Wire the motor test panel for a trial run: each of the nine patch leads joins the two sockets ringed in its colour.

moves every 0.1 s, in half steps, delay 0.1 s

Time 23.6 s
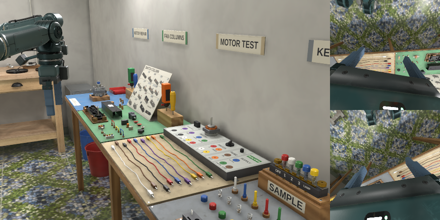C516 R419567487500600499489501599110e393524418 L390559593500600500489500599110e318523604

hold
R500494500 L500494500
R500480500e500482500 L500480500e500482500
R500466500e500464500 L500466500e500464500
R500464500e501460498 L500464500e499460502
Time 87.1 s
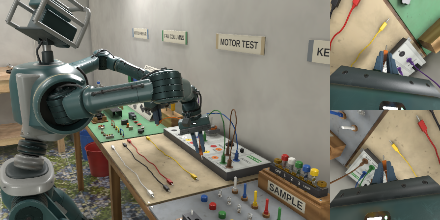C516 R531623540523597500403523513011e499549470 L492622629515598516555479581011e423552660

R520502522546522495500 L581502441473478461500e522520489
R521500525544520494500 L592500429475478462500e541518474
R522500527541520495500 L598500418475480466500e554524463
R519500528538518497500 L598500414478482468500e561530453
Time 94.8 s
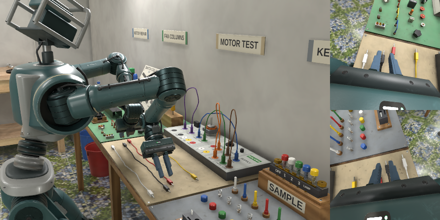C516 R499634512528571435408499460022e502550491 L451633619471571565591500541022e444554641

R499516502 L500516500500498500500
R497532501501498498500 L500532500499496502500
R499536502501498498500 L500536500
R500534500 L500532500
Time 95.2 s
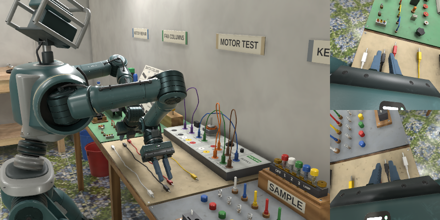C516 R499639513529571436409500459022e503554493 L451638619469571564590501543022e445558641

R500528500e501516516 L500528500
R500524500 L500524500
R500516500 L498516499
R500512500 L501510498
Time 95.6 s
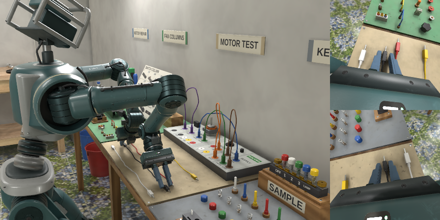C516 R499644513530571436409500458022e503556495 L451643619469570564590501543022e446561640

R500506500 L501506498
hold
L500502500
L500502500498500499500
hold
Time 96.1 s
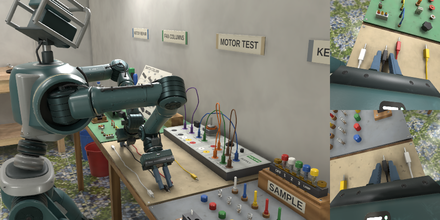C516 R499645513530571436409500458021e503557495 L451644619469570564590500543022e446562639

R500502500500500500478 L500502500500500500478
hold
hold
hold
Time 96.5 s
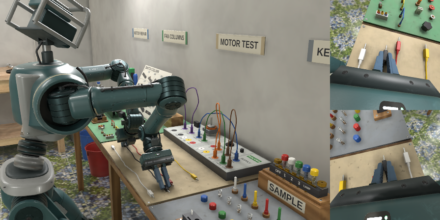C516 R498645513529570435409500458011e503557495 L452644619470570564590500543011e446562639

R502498501 L500498500
R501478503504500500500 L499478502496498498500
R500452504508502502500 L501452503495494493500e483458518
R503438511520506504500 L505438503490486481500
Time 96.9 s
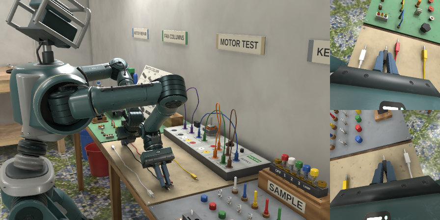C516 R499642513529572437409500459011e503556494 L452641619470572562590499544011e445560641

R510436519534508504500 L514438507483480468500
R517444527542510506500 L527444514478476461500
R525452538545512508500 L535452519476472460500
R532464551547514509500 L545464522474472459500
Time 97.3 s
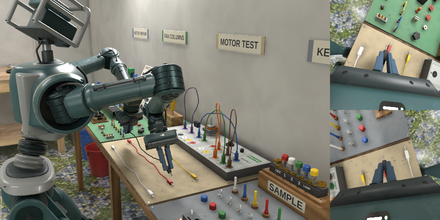C516 R501629518522587457406507466011e501546479 L456628621481586547580485559011e434549651

R538474561547512509500 L552472525475472457500
R538482570547512509500 L557482528475472457500
R537490579548512507500e497514485 L561490530475472457500
R540496587546512506500e502518496 L564496534478472457500e443512531
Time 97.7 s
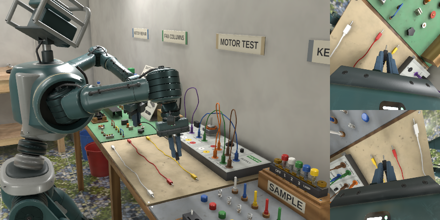C516 R509623532513599489403510479011e498546467 L468622627503596527558477578011e419547662

R541498594546512506500e507522508 L567500536478474457500
R539500609548512507500 L572500536475474457500
R536502621546512506500 L572500536476474460500
R522502629542510506500 L564502534479476462500
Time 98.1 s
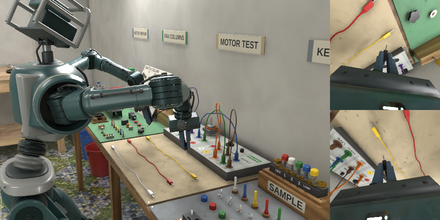C516 R519623558508596527401510494011e500553471 L485622636533594511529479593011e406553669

R510502634537510506500e517530570 L555502529480478465500
R499502635535510507500e513526577 L545500526483482468500
R490502635533508506500e509528577 L538500522484482471500
R482502633532508503500 L531500519484482471500
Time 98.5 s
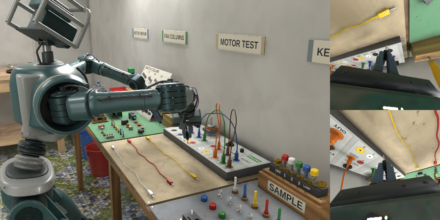C516 R521623584506587549400506502011e503558483 L495622641552585506511486598011e402558671

R475502627530508503500 L525500518483484473500
R474504617527506505500 L522502514485486476500
R479506604522506505500e491528572 L524504510488488480500e494512503
R484510589517504502500e487520568 L525510509491490486500
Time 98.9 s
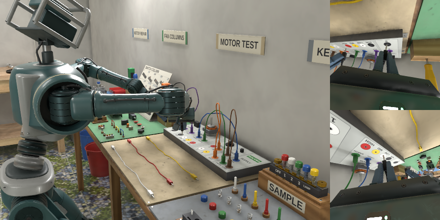C516 R517623611507575566400502508011e503565500 L501622645567575504497497600011e398563672

R489514576509502500500 L527512510496494491500
R494516562 L529512509
R499514549 L528514508
R502514530 L523510503
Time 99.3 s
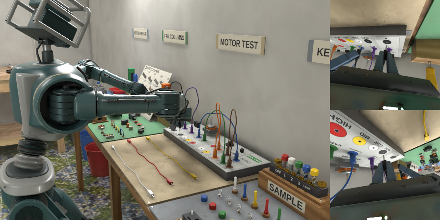C516 R516625627507571570401500510011e500570514 L507625647571571505493500600011e401565671

R502510517 L515508501
R502506510 L509506500
hold
hold
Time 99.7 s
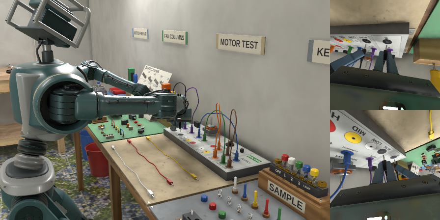C516 R516627630507571570401500510011e498573520 L510627647571571505493500600011e405566670

L500500500
hold
hold
hold
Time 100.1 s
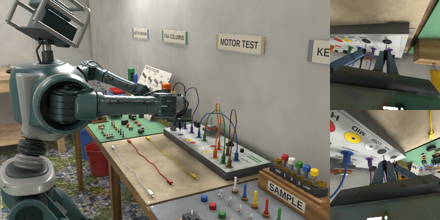C516 R516627630507571570401500510011e498573520 L510627647571571505493500600011e405566670

hold
hold
R503506499 L500506500
R505512498 L500510500
R503514499 L500512500
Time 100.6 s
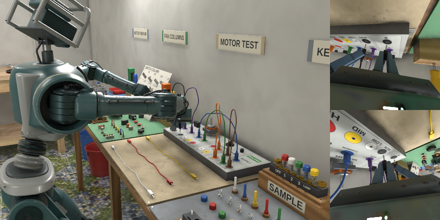C516 R516628630507571570401501510011e498573520 L510627647571571505493500600011e405566670

R500512500 L500510500
R500512500 L500510500
R500512500 L501512498
R500520500 L500518500
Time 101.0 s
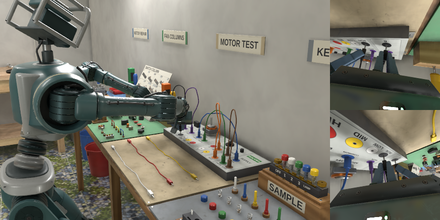C516 R517630630507571570401500510011e497575520 L510630647571571505493500600011e405567670

R502526501 L500526500
R500534500500500500500 L500532500
R499536502 L500534500
R499540502 L500538500
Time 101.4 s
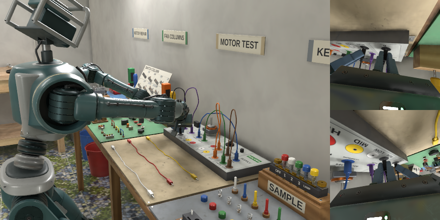C516 R517633630508570571401501510011e497577520 L510633647571570505493500600011e405570670

R501544503 L501542498
R501542503
R499534502
R499524502e498498508 L500524500
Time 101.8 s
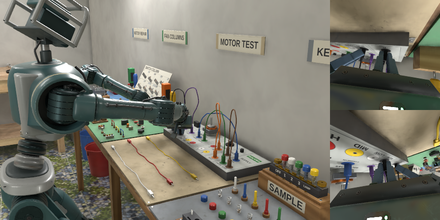C516 R517635630508569572401501510011e496579520 L510634647573568506493500600011e405571670

R499514502e500490504 L500514500
R499504502 L500504500e507484499
R500498500 L500498500e504482500
R500496500 Le505492498
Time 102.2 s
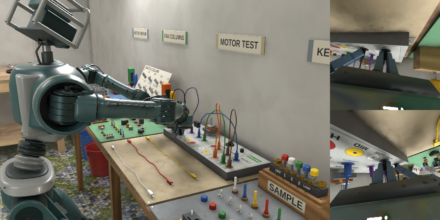C516 R517635630508570571401501510011e497577520 L510634647571570505493500600011e406570670

L498496499
hold
hold
hold
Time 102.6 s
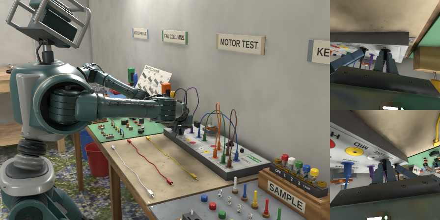C516 R517635630507571570401500510011e497577520 L510634647571571505493500600011e406569670

R500496500500500500511 L498496499500500500511
R500498500 L498498499
hold
R500506500 L500504500
